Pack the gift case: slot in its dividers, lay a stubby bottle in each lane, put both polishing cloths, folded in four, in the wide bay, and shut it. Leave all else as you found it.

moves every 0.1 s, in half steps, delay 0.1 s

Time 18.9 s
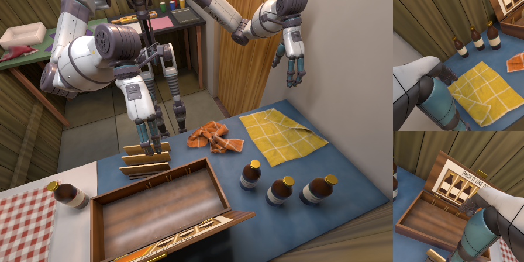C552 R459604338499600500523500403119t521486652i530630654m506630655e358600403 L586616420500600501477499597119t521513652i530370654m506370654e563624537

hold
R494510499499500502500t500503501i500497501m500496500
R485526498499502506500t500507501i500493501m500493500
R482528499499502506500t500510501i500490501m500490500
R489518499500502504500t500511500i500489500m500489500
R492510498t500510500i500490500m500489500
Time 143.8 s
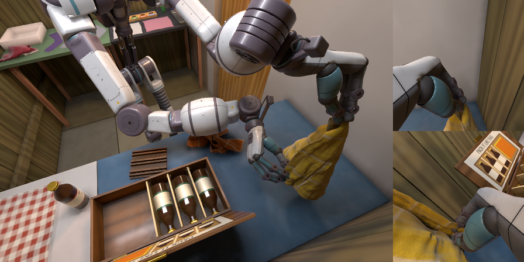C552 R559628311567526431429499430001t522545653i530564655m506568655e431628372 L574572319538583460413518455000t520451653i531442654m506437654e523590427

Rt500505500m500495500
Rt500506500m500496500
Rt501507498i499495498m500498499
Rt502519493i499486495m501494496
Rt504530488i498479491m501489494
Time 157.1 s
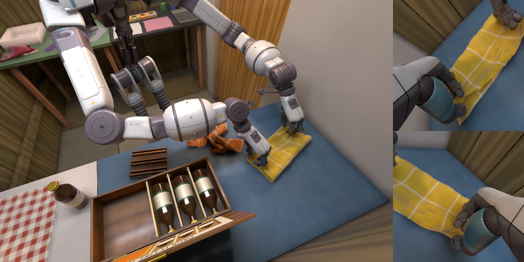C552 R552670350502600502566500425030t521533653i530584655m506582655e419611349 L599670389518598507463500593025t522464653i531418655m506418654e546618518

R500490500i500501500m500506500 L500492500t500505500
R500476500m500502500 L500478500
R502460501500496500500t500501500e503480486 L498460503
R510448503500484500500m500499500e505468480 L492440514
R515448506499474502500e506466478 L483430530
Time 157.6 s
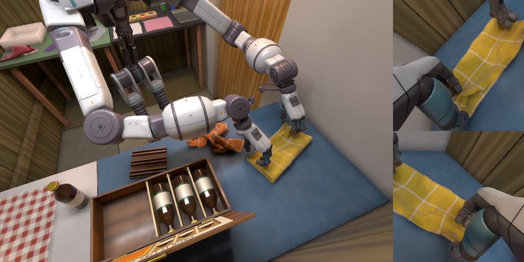C552 R552665350502600502566500425046t521525653i530591655m506591654e419609347 L599665389518598507463500593045t521475653i530409655m506410654e548617519

R520460509499466502500e504470481 L471432548
R520474509500464500500e503476486 L463442566
R521482507500464500500e502478488 L460446576499496502500
R521486507500462500500e506478490 L459448578496494503500
R522490506500462500500e508480491 L459452578493492505500
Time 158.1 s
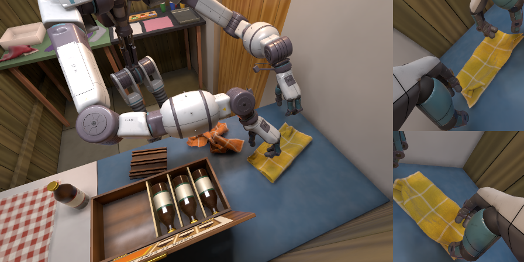C552 R557655352501600501585500448045t521525653i530591655m506591654e420601342 L591648403519598506462501593045t521475653i530409655m506409654e550611534

R522490506501464498500e511478492 L460450579489490508500
R523496508500464500500 L461452581484486507500
R525494509500462500500 L461452581482484508500
R525496509500462500500 L462456580482482508500
R526498507500464500500 L466460573483484509500
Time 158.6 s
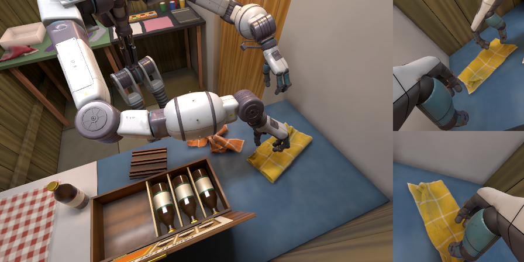C552 R563653354499600501598501481045t521525653i530591655m506591654e424596341 L580634423514599496452511587045t521475653i530409655m506409654e546601561

R527500508500464500500 L473470556487488507500e484440578
R527504508500464500500 L482480536491492504500e490452554
R530508508500464500500 L490492517
R532510509500464500500
R534510510500464500500
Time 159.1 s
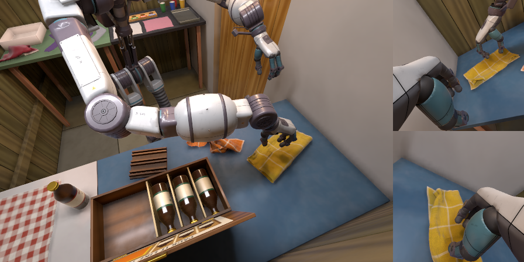C552 R570654357499600500599501516045t521525653i530591655m506591654e433593344 L573627436511598486443518581045t521475653i530409655m506409654e542589579

R532512509500464500500
R531512510498462499500
R530512512498462499500
R531512510497464501500
R529510509497468501500
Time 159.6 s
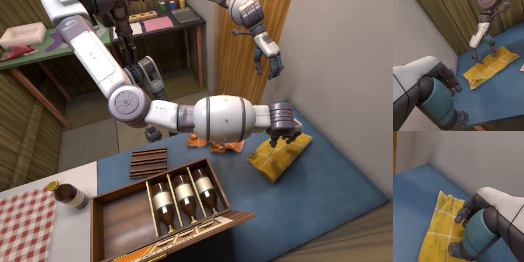C552 R579657360499600500587501549045t521525653i530591655m506591654e447592353 L573627436511598486443517581045t521475653i530409655m506409654e542589579

R523508508499474502500
R516506504500482500500
R508502502
hold
hold
